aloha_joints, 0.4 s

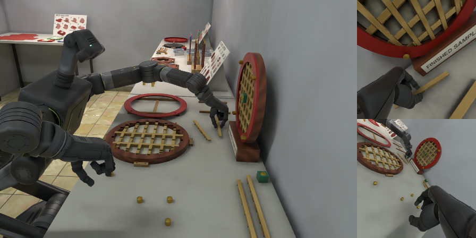R joints 120 101 -59 100 123 -88 -30, 403 -466 153, 13 11 -98, 75 63 17, 16, tips 15 25 124, 15 69 125, 7 43 74, -10 41 66, -21 39 60. L joints 123 24 -97 69 70 -64 51, 760 122 16, 5 0 -100, -100 1 -5, 2, tips 15 -34 124, 16 -57 126, 6 -44 74, -10 -40 66, -22 -39 59. Torso joints 70. Base. Camera 593 -975 547, -1 91 -42, 100 3 4
[2.140, 0.421, -1.686, 1.212, 1.226, -1.116, 0.889, 0.02, 0.015, -0.034, 0.124, 0.016, -0.057, 0.126, 0.006, -0.044, 0.074, -0.010, -0.040, 0.066, -0.022, -0.039, 0.059, 2.086, 1.759, -1.038, 1.749, 2.154, -1.542, -0.521, 0.16, 0.015, 0.025, 0.124, 0.015, 0.069, 0.125, 0.007, 0.043, 0.074, -0.010, 0.041, 0.066, -0.021, 0.039, 0.060, 0.070, 0.000, 0.000, 0.000]

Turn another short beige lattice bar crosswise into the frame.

[2.140, 0.422, -1.686, 1.212, 1.226, -1.116, 0.889, 0.00, 0.016, -0.045, 0.121, 0.018, -0.048, 0.122, 0.006, -0.044, 0.069, -0.010, -0.040, 0.061, -0.021, -0.039, 0.056, 2.086, 1.758, -1.037, 1.748, 2.154, -1.543, -0.521, 0.16, 0.015, 0.025, 0.124, 0.015, 0.069, 0.125, 0.007, 0.043, 0.074, -0.010, 0.041, 0.066, -0.021, 0.039, 0.060, 0.070, 0.000, 0.000, 0.000]
